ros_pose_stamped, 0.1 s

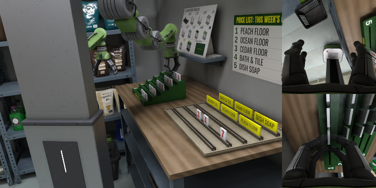R 658 -351 155, -1 -1 -100, -44 90 0, 1, tips 19 -8 147, 18 8 147, -18 4 146, -18 -7 146. L 639 102 167, 0 0 -100, 0 -100 0, 126, tips 18 74 147, 18 -74 147, -18 -74 147, -18 74 147. Base. Camera -842 -469 503, 93 21 -31, 19 -98 -9
right_pose: {position: {x: 0.6578, y: -0.3508, z: 0.1547}, orientation: {x: 0.224, y: -0.975, z: 0.003, w: 0.006}}
right_gripper: {position: 0.0006}
right_thumb: {thumb_x: 0.0185, thumb_y: -0.0083, thumb_z: 0.1465}
right_index: {index_x: 0.0184, index_y: 0.0083, index_z: 0.1466}
right_middle: {middle_x: -0.0184, middle_y: 0.0045, middle_z: 0.1457}
right_ring: {ring_x: -0.0184, ring_y: -0.0065, ring_z: 0.1457}
left_pose: {position: {x: 0.6390, y: 0.1017, z: 0.1673}, orientation: {x: -1.000, y: 0.000, z: 0.001, w: 0.001}}
left_gripper: {position: 0.1261}
left_thumb: {thumb_x: 0.0184, thumb_y: 0.0740, thumb_z: 0.1466}
left_index: {index_x: 0.0184, index_y: -0.0741, index_z: 0.1465}
left_middle: {middle_x: -0.0184, middle_y: -0.0741, middle_z: 0.1465}
left_ring: {ring_x: -0.0184, ring_y: 0.0741, ring_z: 0.1465}
base: {forward: 0.0000, left: 0.0000, turn_left: 0.000}

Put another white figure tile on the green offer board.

right_pose: {position: {x: 0.6577, y: -0.3506, z: 0.1533}, orientation: {x: 0.224, y: -0.975, z: 0.003, w: 0.006}}
right_gripper: {position: 0.0000}
right_thumb: {thumb_x: 0.0185, thumb_y: -0.0061, thumb_z: 0.1455}
right_index: {index_x: 0.0184, index_y: 0.0056, index_z: 0.1459}
right_middle: {middle_x: -0.0184, middle_y: 0.0025, middle_z: 0.1447}
right_ring: {ring_x: -0.0184, ring_y: -0.0045, ring_z: 0.1446}
left_pose: {position: {x: 0.6395, y: 0.1016, z: 0.1671}, orientation: {x: -1.000, y: 0.000, z: 0.001, w: 0.001}}
base: {forward: 0.0000, left: -0.0003, turn_left: 0.000}
